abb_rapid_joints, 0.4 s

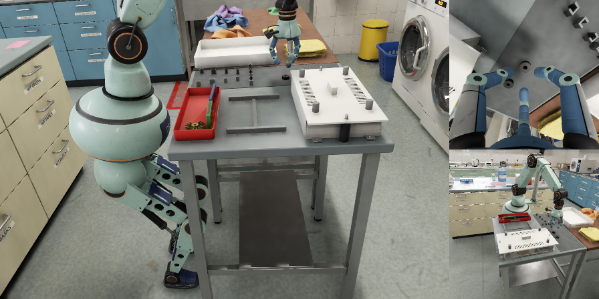R joints -16 25 94 -4 51 -77, 480 144 64, 0 -1 -100, -11 99 -1, 41, tips 0 -29 146, 25 14 146, -25 14 146. Torso joints 202. Base. Camera 276 -1119 513, -3 84 -54, 100 -1 -7
MoveAbsJ [-16.4,25.1,94.1,-4.1,51.2,-77.4], vmax, fine, tool0;
g_MoveTo 41.5;
Set_thumb [0.0,-28.9,146.4];
Set_index [24.9,14.1,146.4];
Set_middle [-25.0,14.3,146.1];
Set_torso [201.9];
Set_base [0.0,0.0,0.0];

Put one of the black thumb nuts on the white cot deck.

MoveAbsJ [-16.4,26.2,94.6,-4.0,49.6,-77.7], vmax, fine, tool0;
g_MoveTo 41.3;
Set_thumb [0.0,-28.7,146.4];
Set_index [25.0,14.1,146.3];
Set_middle [-25.1,14.2,146.0];
Set_base [-0.2,0.1,0.0];
